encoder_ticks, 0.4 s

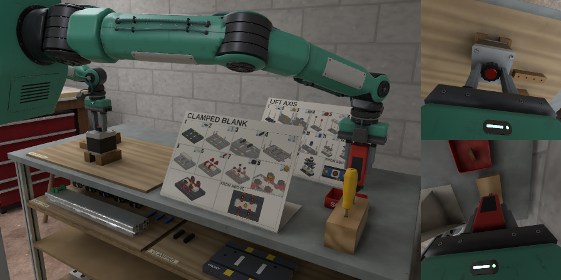R joints 71 87 -93 49 -76 73 -30, 369 -892 179, 0 1 -100, -18 -98 -1, 42. L joints 84 30 -104 105 -101 74 -113, 525 87 155, 1 0 -100, 18 98 1, 41. Torso joints 808. Base. Camera -552 -855 490, 89 37 -28, 38 -92 0
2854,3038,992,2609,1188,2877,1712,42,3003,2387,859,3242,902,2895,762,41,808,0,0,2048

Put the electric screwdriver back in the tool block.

2840,3032,987,2602,1200,2865,1708,28,3004,2388,860,3243,908,2899,760,20,806,0,0,2048
